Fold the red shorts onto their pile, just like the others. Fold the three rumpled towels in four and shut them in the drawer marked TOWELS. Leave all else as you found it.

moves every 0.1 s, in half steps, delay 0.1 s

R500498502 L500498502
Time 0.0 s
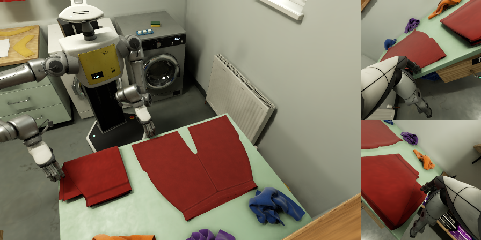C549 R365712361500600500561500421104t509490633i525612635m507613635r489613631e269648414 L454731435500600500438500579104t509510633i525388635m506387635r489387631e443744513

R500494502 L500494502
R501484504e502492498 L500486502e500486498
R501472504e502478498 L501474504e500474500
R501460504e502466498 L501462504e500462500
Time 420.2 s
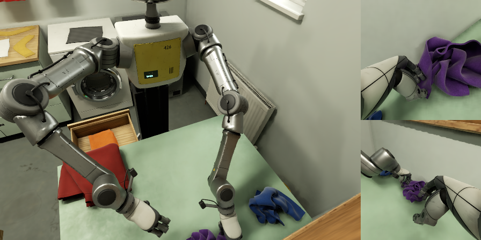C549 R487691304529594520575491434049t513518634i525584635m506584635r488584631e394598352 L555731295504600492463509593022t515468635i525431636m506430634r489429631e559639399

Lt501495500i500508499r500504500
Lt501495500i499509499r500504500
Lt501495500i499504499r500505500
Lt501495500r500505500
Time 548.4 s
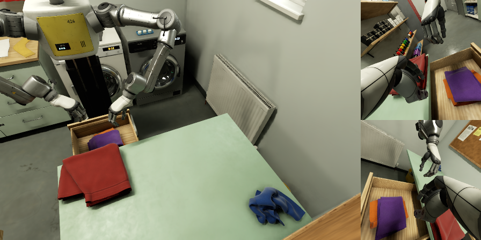C549 R373696426511599497597489479028t515529634i525573636m506573635r488573631e291584409 L426698425493599491568512572032t515473635i525425636m507425636r489425631e489603505

R513482471497530496500e500504498 L520478500498478502500
R513484473497530496500e502508498 L518480500498478500500
R515486473497528496500e506510497 L518480500498478500500
R515488471500528498500e506512497 L518482500498478500500
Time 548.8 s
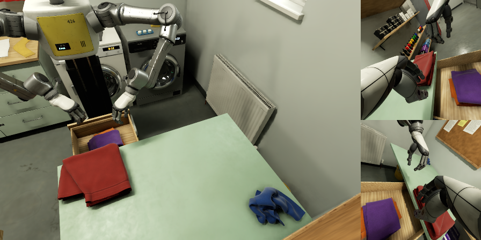C549 R376693420512599495591487461028t515529634i525573636m506573635r488573631e291584409 L430694424492599489557514581032t515473635i525425636m507425636r489425631e489598509

R515488473500530500500e509512496 L520482500498478500500
R515488473498530500500e509514494 L520484500498476500500
R515488473498528498500e509516494 L518484500498476500500
R515488471498530498500e511518494 L518484500498476498500
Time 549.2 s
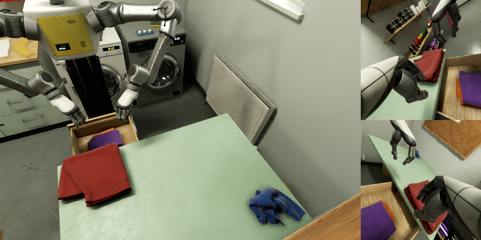C549 R379691414511599493581487443028t515529634i525573636m506573635r488573631e292586408 L435691424494599486543515589032t515473635i525425636m507425636r489425631e489593511

R513490471498530500500e515518495 L516486501498476498500
R513490473498530500500 L516484501498476498500
R513490473498528500500 L516486501498476498500
R515488473498528500500 L518486500498476498500
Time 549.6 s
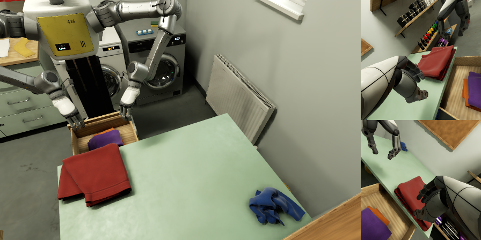C549 R383689406509599490565487425028t515529634i525573636m506573635r488573631e295588407 L439688424496599484525517595032t515473635i525425636m507425636r489425631e488588512

R515490473498530498500 L516486501498476500500e501500504
R515492473498530498500 L516486501498476500500e506510509
R513492473500530500500 L516490501498476498500e507514507
R513492473500530500500 L515490501498476498500e505514503
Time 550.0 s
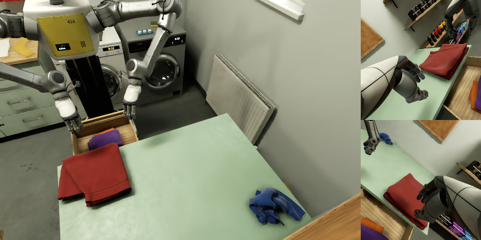C549 R386687400507599488548486413028t515529634i525573636m506573635r488573631e302587408 L444685423499598482508518598032t515473635i525425636m507425636r489425631e488587513

R513494473498528500500 L514490499496476499500e504516501
R511494473498528500500 L514492499498478500500e507520505
R509494474498528500500 L514494499498478500500e507520503
R510496476498526500500 L510494500498480498500
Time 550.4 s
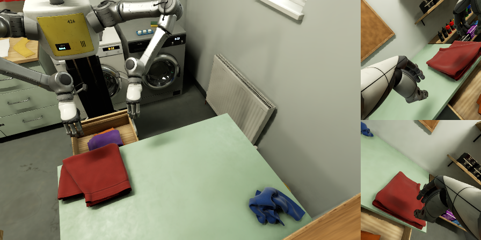C549 R389686394504599487529487405028t515529634i525573636m506573635r488573631e309586409 L448684423502598481491520598032t515473635i525425636m507425636r489425631e490590515

R509498482500520500500 L508494500498484498500
R504498489500514500500 L504496499498488498500
R499498494 L500498500
hold
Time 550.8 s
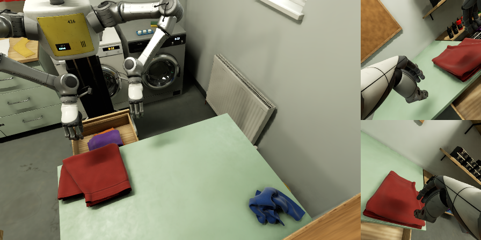C549 R391686390502599487514487402028t515529634i525573636m506573635r488573631e314587410 L450683423505598480479521596032t515473635i525425636m507425636r489425631e490591515

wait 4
L496498501
hold
hold
hold
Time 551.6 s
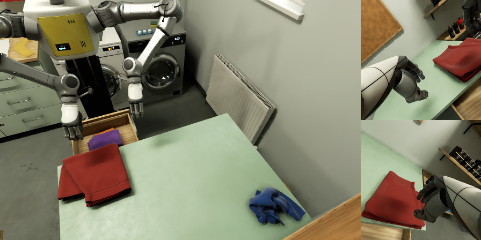C549 R391686390502599486513486402028t515529634i525573636m506573635r488573631e315587410 L450683422505598479479521595032t515473635i525425636m507425636r489425631e490592515

Le505518503
L496498501e515546515
Le521566526
Le520572527
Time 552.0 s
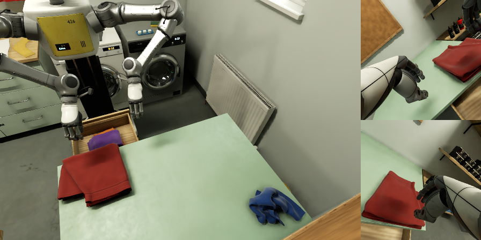C549 R391685390502599486513486402028t515529634i525573636m506573635r488573631e315587410 L450683422505598480479521595032t515473635i525425636m507425636r489425631e492595516

Le515578526
Le513580526
Le511580522
Le504582520
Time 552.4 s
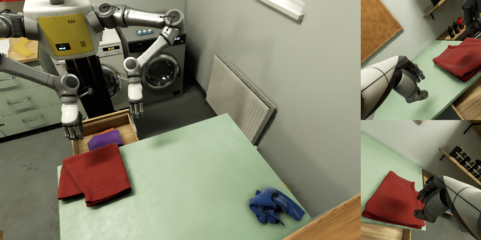C549 R391686390502599486513486402028t515529634i525573636m506573635r488573631e315587410 L450683422505598480479521595032t515473635i525425636m507425636r489425631e495610523

Le502582522
Le498588521
Le491594514
Le487596515
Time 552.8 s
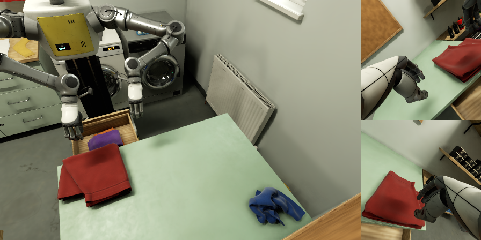C549 R391686390502599486513486402028t515529634i525573636m506573635r488573631e315587410 L450683423505598480479521595032t515473635i525425636m507425636r489425631e496627528

Le478602511
L496498501e471608508
Le462610503
Le453614499
